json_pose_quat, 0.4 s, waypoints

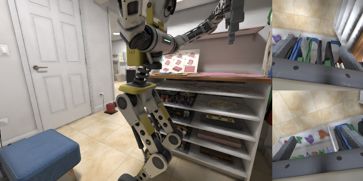R 395 -203 1063, 10 0 -99, 0 100 0, 110. L 394 138 1064, 11 0 -99, 0 100 0, 110. Base. Camera 386 -649 957, -59 78 -22, 80 60 -2
{"right": {"position": [0.395, -0.203, 1.063], "rotation": [0.051, 0.002, 0.999, -0.001], "gripper": 0.110}, "left": {"position": [0.394, 0.138, 1.064], "rotation": [0.053, 0.000, 0.999, 0.001], "gripper": 0.110}, "base": [0.000, 0.000, 0.000]}

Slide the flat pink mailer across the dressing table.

{"right": {"position": [0.393, -0.203, 1.063], "rotation": [0.052, 0.001, 0.999, -0.001]}, "left": {"position": [0.393, 0.138, 1.065], "rotation": [0.054, 0.000, 0.999, 0.001]}, "base": [0.023, 0.000, 0.014]}
